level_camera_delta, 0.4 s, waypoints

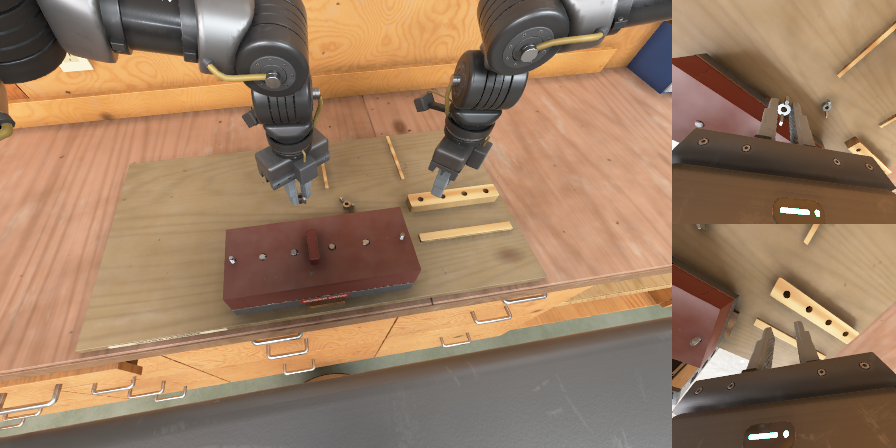R 202 441 380, 1 100 0, 58 0 82, 29. L -69 447 360, 0 100 0, 79 0 61, 17. Base. Head -9 57. Camera 564, 0 84 55, 100 0 0

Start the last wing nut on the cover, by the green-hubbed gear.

R400524514500500501500 L466487462500437500483 B500500500
